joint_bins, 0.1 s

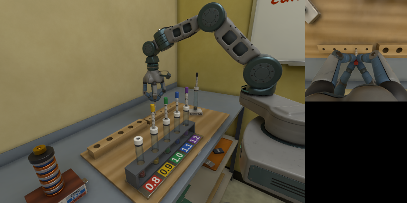R joints 45 -55 36 81 0 63 -34, 626 -42 133, 0 0 -100, 73 68 0, 8, tips 0 -14 155, 14 0 154, 0 13 154, -13 0 155. Torso joints 591. Base. Camera 131 575 424, 59 -72 -36, -78 -62 -6

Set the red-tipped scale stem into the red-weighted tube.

126 122 119 134 128 130 136 0 128 128 128 128 128 128 128 128 128 128 128 128 128 128 128 128
